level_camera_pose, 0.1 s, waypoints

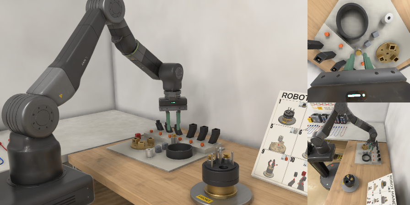R 65 372 1357, 0 100 0, -100 0 -3, 27. Base. Camera 466, -1 19 98, 100 4 0
R516593589500600500400500497027 B500500500

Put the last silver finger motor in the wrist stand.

R517598589
